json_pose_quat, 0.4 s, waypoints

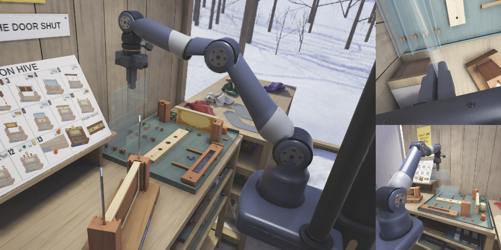R 664 27 332, 1 0 -100, -100 -7 0, 3. Base. Camera 80 797 639, 36 -83 -43, -89 -44 9
{"arm": {"position": [0.664, 0.027, 0.332], "rotation": [0.001, -0.731, 0.682, -0.003], "gripper": 0.003}, "base": [0.000, 0.000, 0.000]}

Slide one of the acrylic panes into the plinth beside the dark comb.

{"arm": {"position": [0.591, 0.150, 0.345], "rotation": [-0.001, -0.765, 0.644, -0.001], "gripper": 0.000}}
